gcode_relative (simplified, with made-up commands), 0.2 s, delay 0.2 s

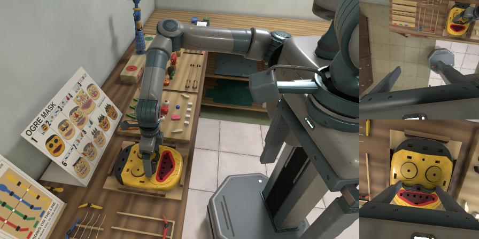R 593 23 34, 0 0 -100, -26 -97 0, 116. L 377 435 468, 0 0 -100, 0 -100 0, 128. Base. Camera 564 604 795, -9 -73 -68, -99 11 2

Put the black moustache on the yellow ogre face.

T1 G91 G1 X0.5 Y0.5 Z-3.1 A0.0 B0.0 C0.0 S106.7
